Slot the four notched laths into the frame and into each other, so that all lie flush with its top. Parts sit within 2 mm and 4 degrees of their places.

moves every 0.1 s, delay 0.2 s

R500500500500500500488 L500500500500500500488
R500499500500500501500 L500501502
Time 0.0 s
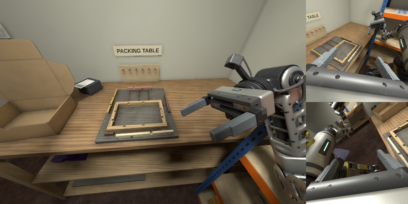C538 R524544289410532470484541590110e601584272 L437521278578537550547516413110e381568230

R499499501501499503485 L501503504500500500484
R496496503501496509500 L503508513
R494493506502494517484 L506515525500500500485
R492489510502493526500 L509522537
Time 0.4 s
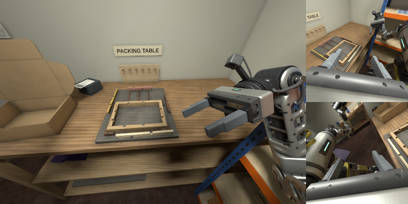C538 R523543289409526468479539590083e599586272 L437523281578537550547517413082e382569230

R490485513501492532484 L511527545500499500484
R490483517499495534500 L511530551499496500500
R491484520495499534485 L510532554497491500484
R492486522492503531500 L509532555494482500500e508506514
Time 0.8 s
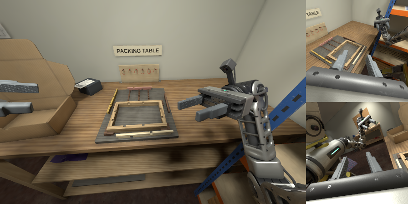C538 R519537295410486459456523587051e581598270 L442534299578538551549515414051e385573234

R492488525489507526488 L508533556492473501489e508504517
R492490528487510521500 L507533555490467501500e510502524
R491494531484513516500 L505532554488463500500e517503535
R490497533483517510500 L502528547488462500500e524503542
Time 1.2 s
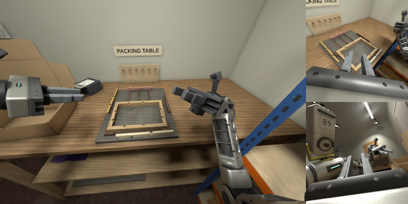C538 R516532306421445472456518588024e563605263 L446549323556546569575507435024e389575242

R489501534482520504500 L500522537489462501500e528501544
R488505535481521497500 L498514523490465501500
R487509536481522491500e506502488 L497507511491470500500
R488512533483522487500 L497502503494479500500e511489522
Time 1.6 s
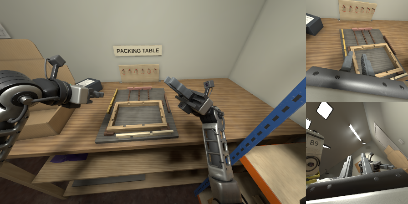C538 R511532321423437510480540590024e556607255 L446559339514559579598500482024e400575260

R490514528486520484500 L497501500497489500500
R491515525488518482500e536494511 L498500500498495500500e497492504
R492516522489516479500e527493518 L500500500499498500500
R494517521490515476500e506495522
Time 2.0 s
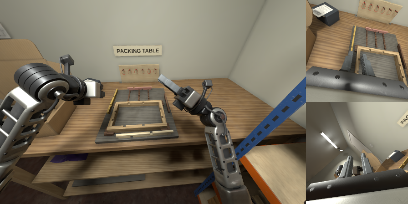C538 R506538334420461546517559579024e566606256 L445559340498564577600500503024e403572266

R495519523489516473500
R496524525488517467500
R500528526487517460500e500477556
R504528524487515456500
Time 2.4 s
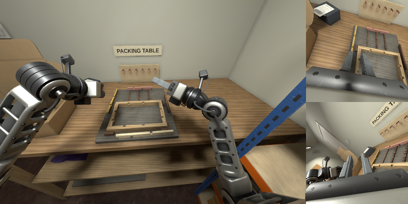C538 R503546343426503567557554561024e565603269 L445559340497564576600500504024e402571266

R508526520488512455500e507455565
R508520514489509461500e514449557
R509514510491506469500e516451544
R507509506494503481500e510466526
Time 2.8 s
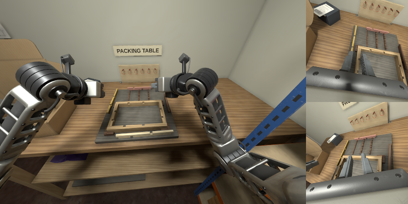C538 R505557352458553573590515541024e569585295 L445559340497564576600500504024e402571266

R503504502497501491500e505483512
R501502500e502493504
R500500500499500500500
R499500500
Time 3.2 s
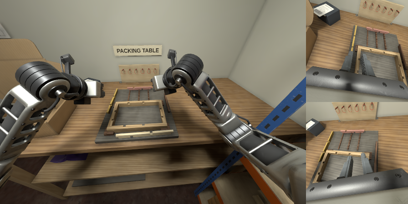C538 R507559353472564571593499537024e573575302 L445559340497564576600500504024e402571266

R499500500500500500500
hold
B500500501
B502500509
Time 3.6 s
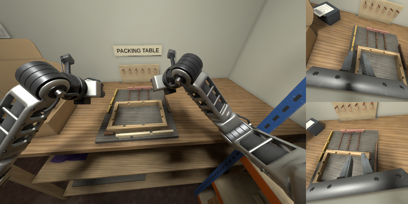C538 R507559353472564571593500537024e572575302 L445559340497564576600500504024e402571266

B506500523
R499500500 B510500538
R498500501 L498501501 B513501551
L498500500 B515501560
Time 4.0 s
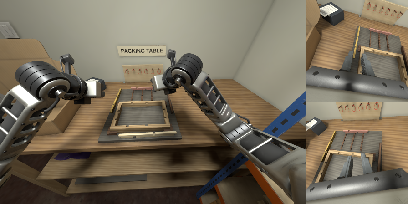C538 R501559357469564570591500541024e568575308 L440559341495564576600500507024e399571266

B517501567
B518501571
R499500500 B518501571
B517501566
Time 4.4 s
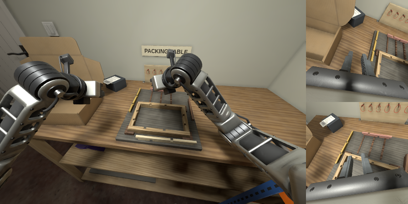C539 R498566354466564569590500544024e567581309 L438565336491564576599500511024e401577259

B515501559
R501500499 B512501549
B509500537
R502500500 B505500522
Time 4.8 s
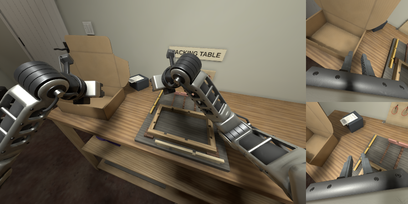C538 R501560354469564570591500541024e569575306 L440560338494564576600500508024e401572262

R502500500 L502500500
hold
hold
R501500500
